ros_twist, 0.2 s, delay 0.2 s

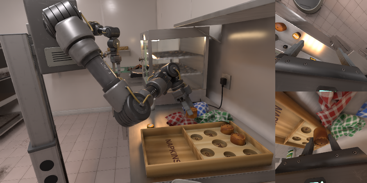R 550 -354 117, 30 -39 -87, 79 61 0, 47. L 417 325 224, 0 0 -100, 0 100 0, 110. Base. Camera 31 -913 456, 39 87 -30, 90 -43 -7

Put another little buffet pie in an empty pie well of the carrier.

right_twist: {linear: {x: 0.066, y: -0.141, z: -0.044}, angular: {x: 0.01, y: -0.01, z: -0.38}}
right_gripper: {position: 0.046}
left_twist: {linear: {x: 0.000, y: 0.000, z: 0.000}, angular: {x: 0.00, y: 0.00, z: 0.00}}
left_gripper: {position: 0.110}
cmd_vel: {linear: {x: 0.000, y: 0.000}, angular: {z: 0.00}}
